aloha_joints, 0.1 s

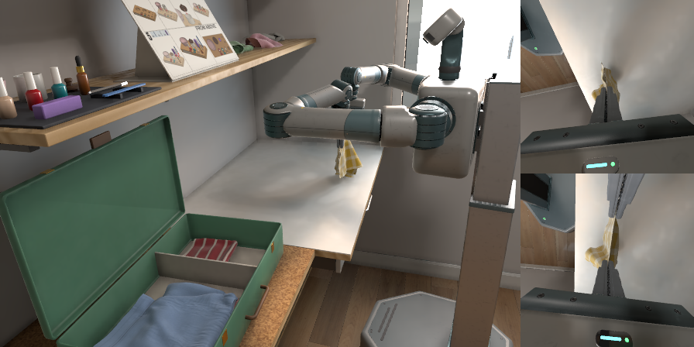R joints 92 49 -81 132 -86 96 -15, 467 -211 203, 7 1 -100, 99 15 7, 2. L joints 91 16 -83 124 81 -78 27, 450 -97 202, 12 -36 -93, 99 15 7, 2. Torso joints 685. Base. Camera -114 1412 738, 50 -78 -38, -85 -52 -7
[1.585, 0.274, -1.454, 2.170, 1.408, -1.357, 0.480, 0.02, 1.605, 0.849, -1.406, 2.301, -1.496, 1.681, -0.269, 0.01, 0.685, 0.000, 0.000, 0.000]

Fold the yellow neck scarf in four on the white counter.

[1.534, 0.369, -1.470, 2.145, 1.412, -1.321, 0.358, 0.00, 1.564, 0.753, -1.440, 2.204, -1.546, 1.664, -0.274, 0.01, 0.685, 0.000, 0.000, 0.000]
